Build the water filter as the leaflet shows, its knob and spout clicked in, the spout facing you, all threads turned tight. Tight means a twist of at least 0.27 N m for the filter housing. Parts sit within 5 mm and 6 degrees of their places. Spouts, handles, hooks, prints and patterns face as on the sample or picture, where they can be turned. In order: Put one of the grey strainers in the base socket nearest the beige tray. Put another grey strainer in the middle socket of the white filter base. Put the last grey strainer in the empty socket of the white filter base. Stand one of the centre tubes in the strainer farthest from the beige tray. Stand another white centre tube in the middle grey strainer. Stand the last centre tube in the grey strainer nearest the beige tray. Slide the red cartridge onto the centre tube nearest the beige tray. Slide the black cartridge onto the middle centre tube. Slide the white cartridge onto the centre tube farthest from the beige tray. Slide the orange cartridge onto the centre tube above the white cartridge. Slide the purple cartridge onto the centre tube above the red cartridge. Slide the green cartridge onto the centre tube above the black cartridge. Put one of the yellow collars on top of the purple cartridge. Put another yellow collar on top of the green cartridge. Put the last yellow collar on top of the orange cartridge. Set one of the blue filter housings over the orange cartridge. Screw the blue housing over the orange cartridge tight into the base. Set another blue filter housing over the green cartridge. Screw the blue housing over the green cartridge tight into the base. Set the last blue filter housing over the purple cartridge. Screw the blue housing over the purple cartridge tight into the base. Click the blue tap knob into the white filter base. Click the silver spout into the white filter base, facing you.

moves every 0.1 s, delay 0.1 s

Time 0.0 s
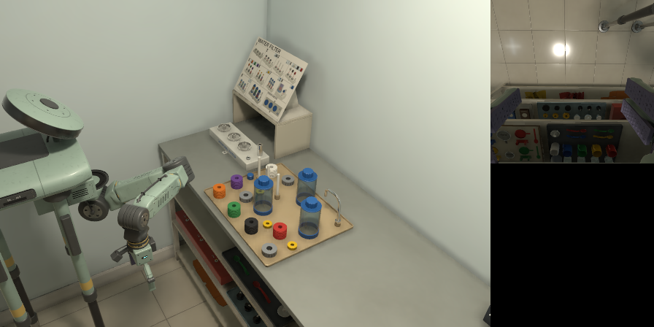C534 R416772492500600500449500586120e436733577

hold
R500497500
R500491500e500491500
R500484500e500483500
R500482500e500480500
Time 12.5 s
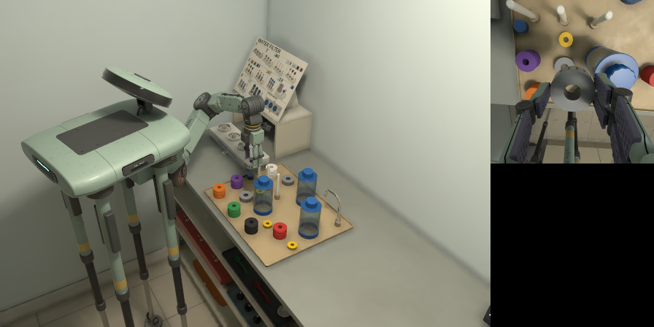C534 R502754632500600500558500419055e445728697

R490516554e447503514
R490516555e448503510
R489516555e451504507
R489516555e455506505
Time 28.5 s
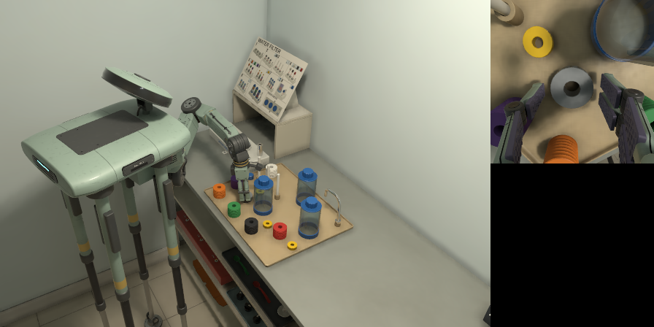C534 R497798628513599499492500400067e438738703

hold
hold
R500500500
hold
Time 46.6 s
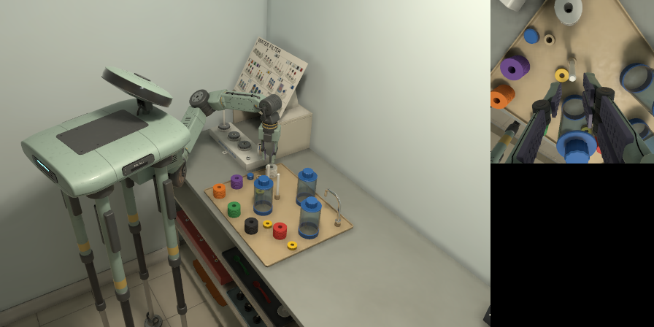C534 R521762644500600500597500475028e450724694

R501524503
R500534503e498514507
R500539501e498515507
R500537500e499516507
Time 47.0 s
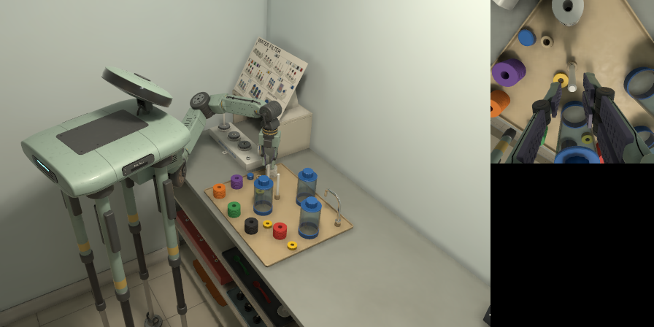C534 R521773645500600500597500475028e449730697

R500528500e500513505
R500519500500500500472e500508503
R500510500
hold
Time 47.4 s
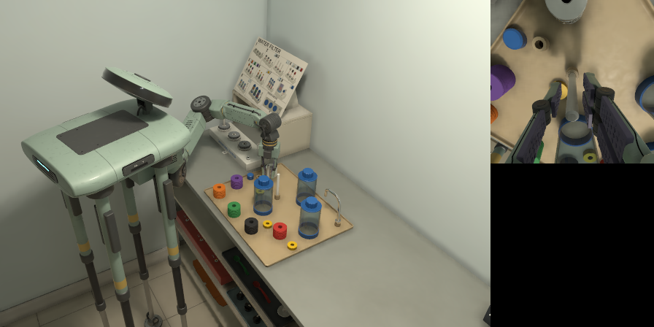C534 R521784645500600500597500475027e449734698

hold
hold
hold
hold
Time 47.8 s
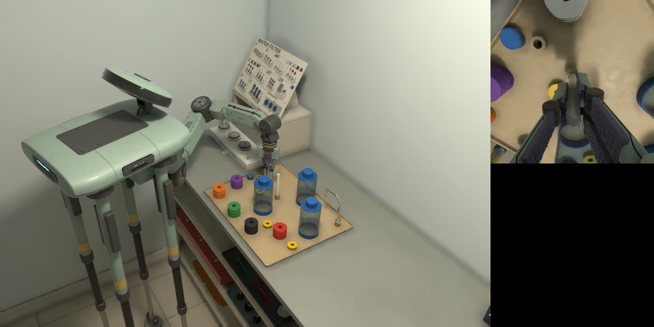C534 R521784645500600500597500475010e449734698

hold
R500492500
R499483501
R498473504
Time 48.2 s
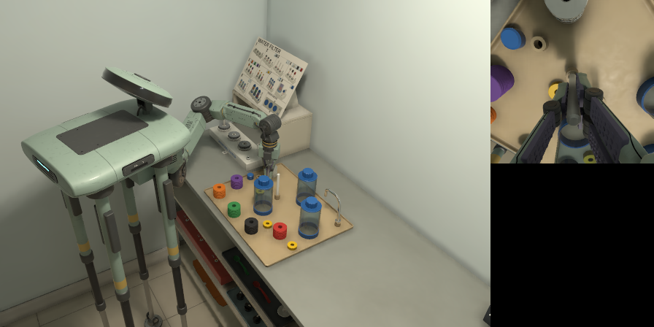C534 R521782645500600500597500475009e449733698

R495469511500499500500e491487498
R490473525500498500500e479490503
R483480538500497500500e469496508
R479487547500496500500e463503511
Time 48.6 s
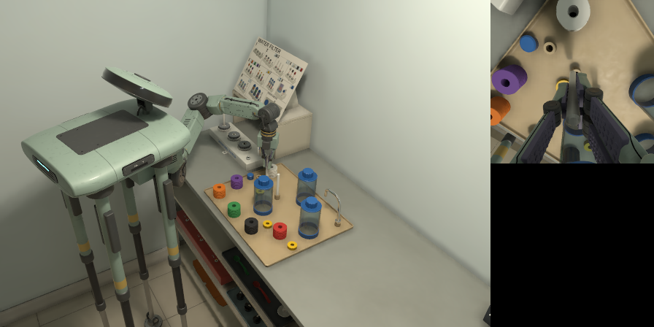C534 R517770655500600500597499477009e441730699

R478491550500495501500e463505510
R477492552500495501500e464506508
R477491552500496501500e465506506
R477492550501496500500e469505504
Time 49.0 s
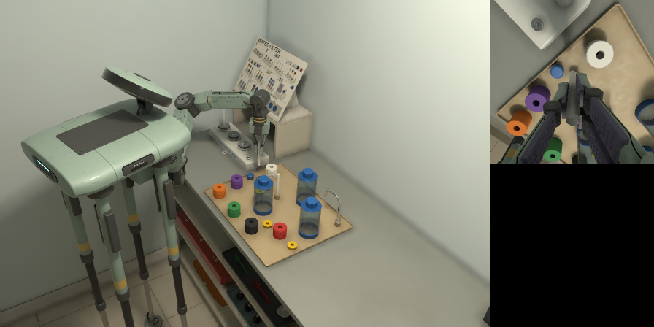C534 R509766673500600499599500483009e426732703

R478492550501496500500e467496499
R478492551501496500500e467488495
R477491552500496500500e472491495
R477493552500495500500e477499498
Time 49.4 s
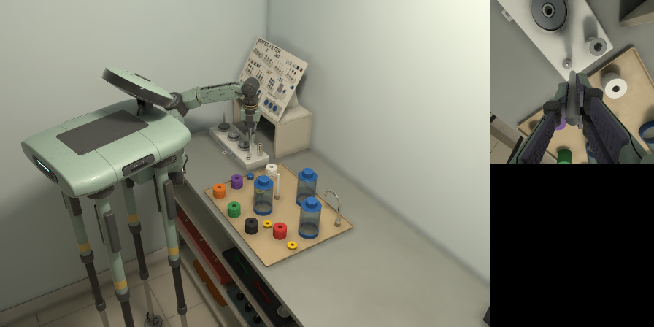C534 R500763694500600499599500489009e413730702

R477495552501495500500e482504500
R477498552501496501500e485505500
R478501550501496501500e488505500
R479504550501496500500e488498497
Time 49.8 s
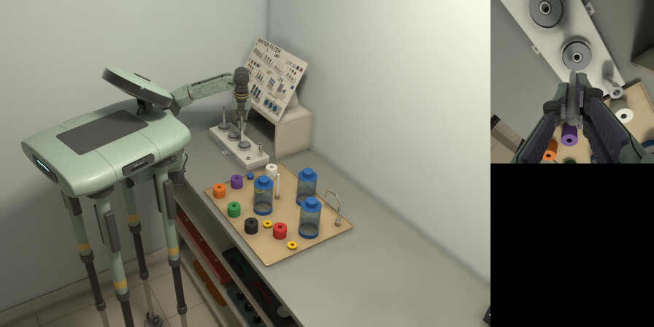C534 R490761716500600499600500495009e406732702

R480505546501496500500e489492495
R484504536501497500500e492494496
R489502524501498500500e497498499
R495501512
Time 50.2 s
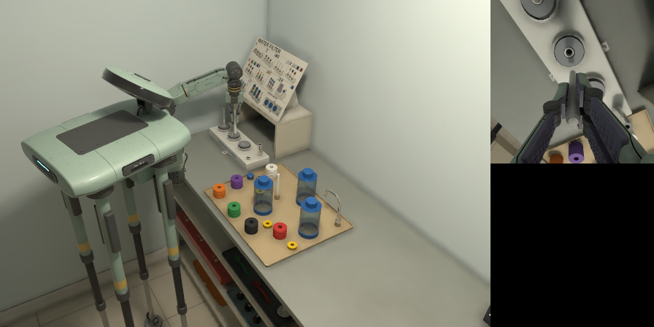C534 R482763733500600499600500500009e403730701

hold
hold
hold
hold
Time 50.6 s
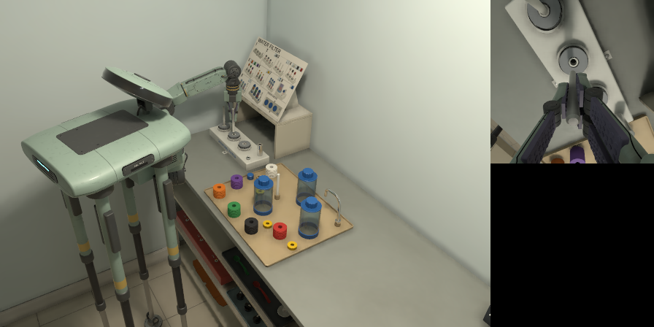C534 R481763735500600500600500500009e403731701

R501502504
R501505508
R500508510500499500500
R500510509
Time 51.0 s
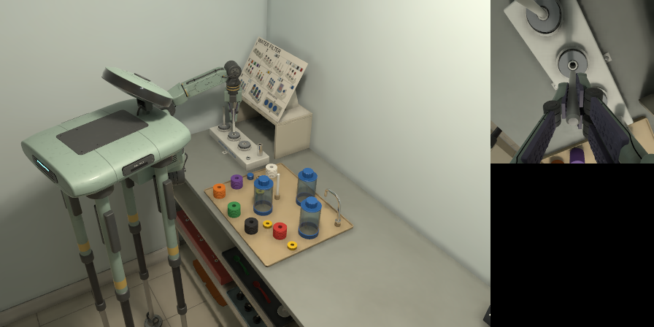C534 R482765737500600500600500501009e404732701

R500511506
R500511502
R500512500
R500512500e496503500
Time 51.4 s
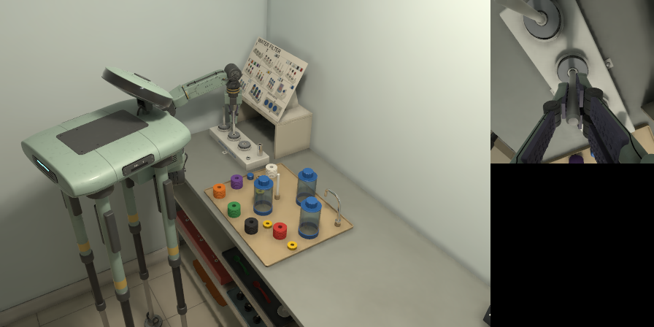C534 R482769739500600500600500501009e403734702

R500513500
R500514500
R500515500500500500500
R500514500
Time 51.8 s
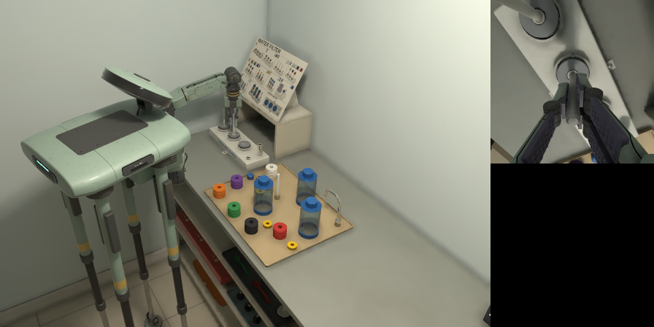C534 R482773739500600500600500501009e402736703

R500510500
hold
hold
R500508501499500500519
R500509501
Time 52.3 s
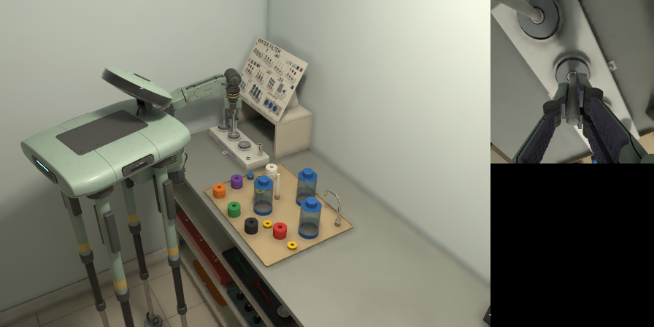C534 R482774739501600501600499501009e402736703

hold
R501500500
R500489499
R500481499
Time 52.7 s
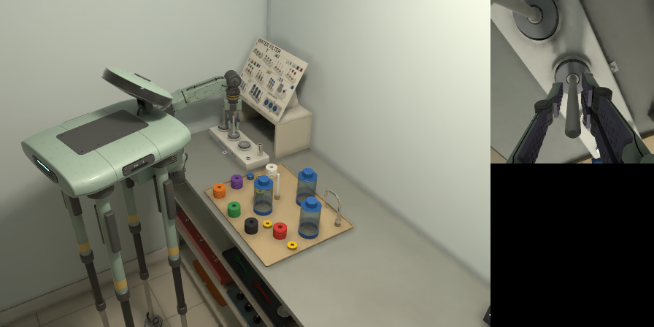C534 R482776739501600500600500501028e402737703

R500468500e507483496
R501457499e511476494
R504454492e512475493
R508460483e511479493
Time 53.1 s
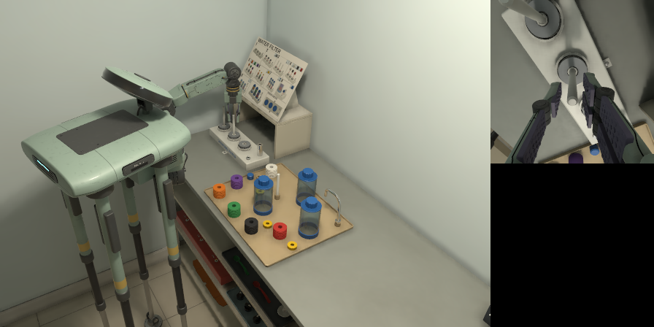C534 R482761738501600500600499501028e405729701

R513475470e508486495
R518489460e505490496
R521499453e504493497
R522503450e506494498
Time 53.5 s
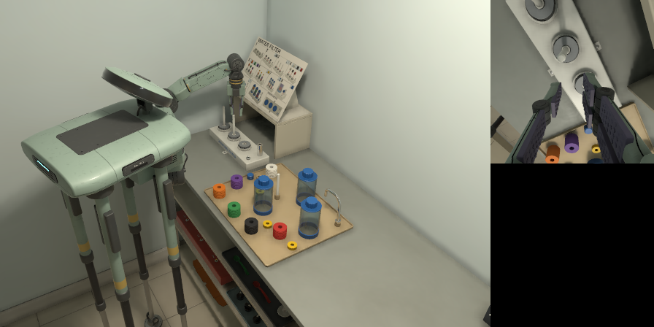C534 R488752725501600500600499501028e408724699

R522505449e509495499
R523505449e512495499
R523505449e515494499
R522505451e517493498
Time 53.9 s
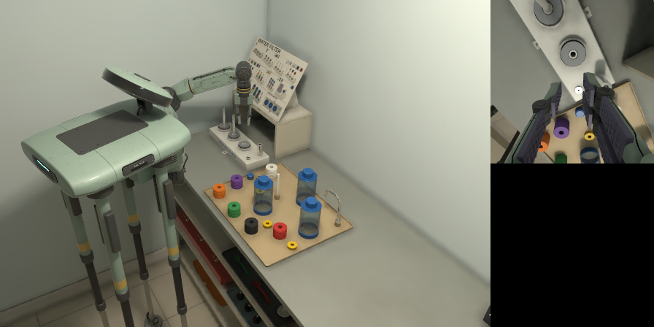C534 R497754704500600501600500501028e412721698

R522505450e520493497
R522505450
R523505450e531505502
R523505450e534505502
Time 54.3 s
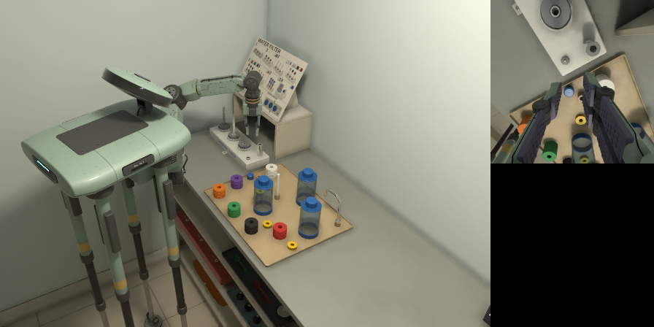C534 R506756683500600501600500501028e422720697

R522505451e534501498
R522504449e539505497
R522505449e541506495
R523505451e539499490
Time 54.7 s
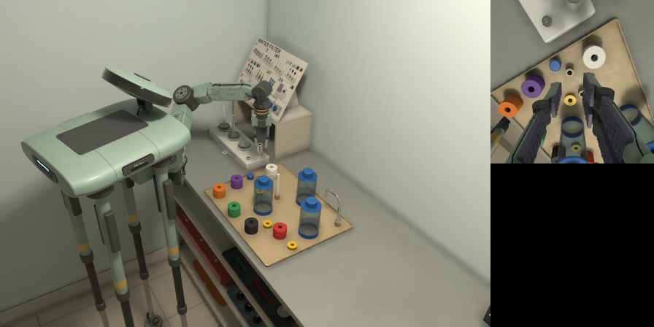C534 R517758659500600500600500501028e438721696

R522505452e541501488
R522504449e545507487
R522505452e542504484
R520505455499500500500e536497480
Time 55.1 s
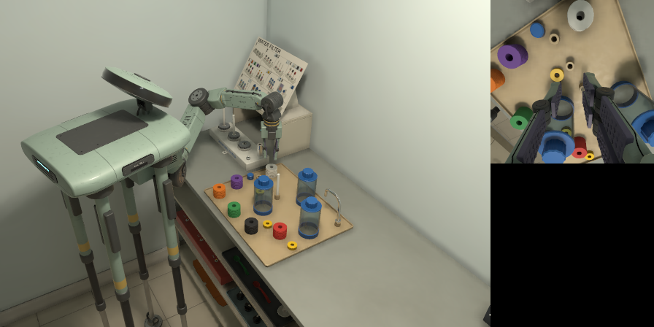C534 R525760641500600500600500501028e456722690

R515503465
R510502477
R505500490
R501500497
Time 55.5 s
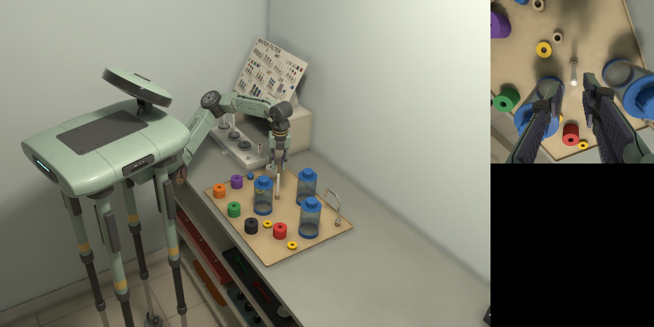C534 R531761629500600500600500501028e464721685

hold
R500500500
R500501500
R500506501
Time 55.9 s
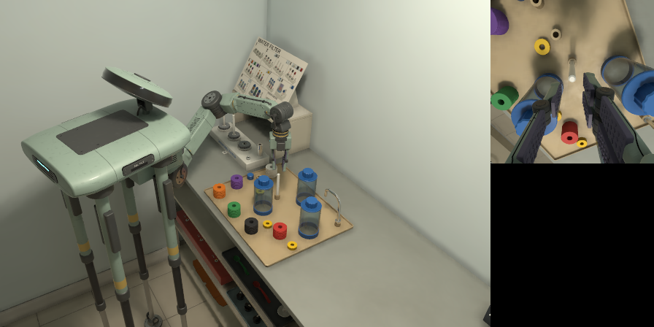C534 R531761628500600499600500501028e464721685

R500514502
R500525502e499509506
R500534502e500512507
R500538501e501515507
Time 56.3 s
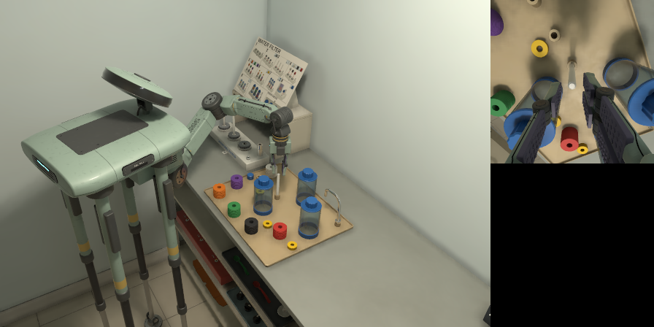C534 R531770629500600500600500501028e463725687

R500538500e502516507
R500529500
R500518500500501500472
R500509500
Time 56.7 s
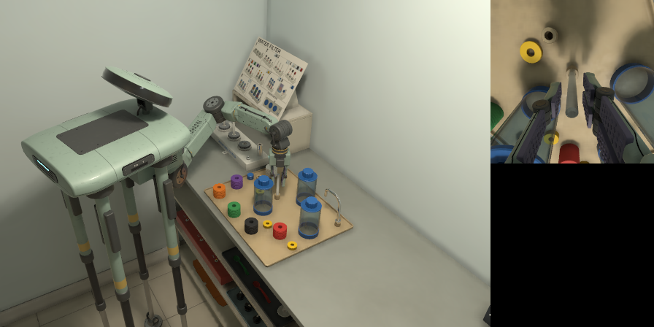C534 R531783629500600500600500501027e464730690

R500504500500500500500
hold
hold
hold
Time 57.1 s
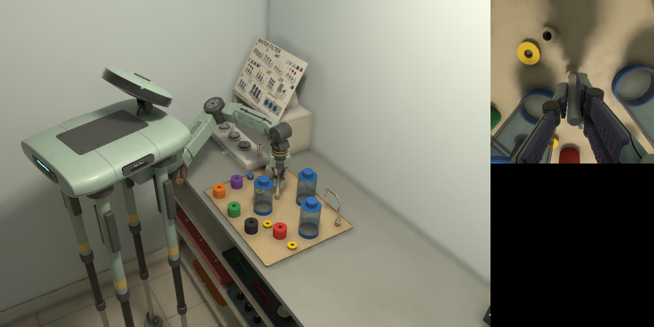C534 R531784629500600500600500501010e464731690

R500491500
R499482501
R498473505e493487498
R495469512
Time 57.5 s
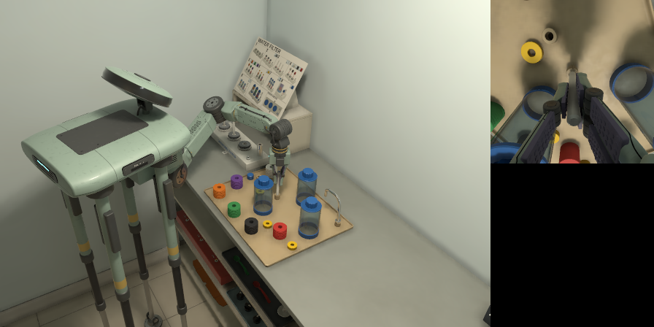C534 R531778630500600499600500501009e463728689

R489469527
R483473540e469495514
R479477548e463497516
R478480550e463499515
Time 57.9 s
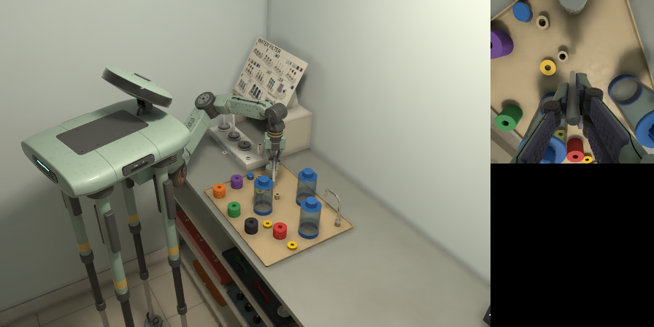C534 R524766644501600499600500501009e451726694

R478486552e463504515
R478492553e464507514
R477497554e464511513
R476500554e464511511
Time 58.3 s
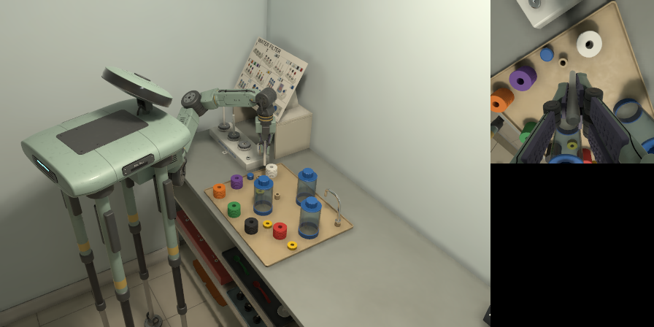C534 R515762666500600499600500501009e436729700

R477502555e466511509
R478502553e465504505
R477502554e464497501
R477501553e469498500
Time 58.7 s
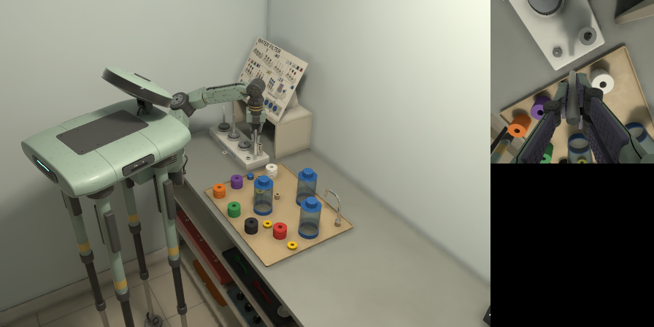C534 R505762689500600499600500501009e421731703

R477501554e474504501
R479502549e480506501
R484502538e484498498
R489501525e488490495
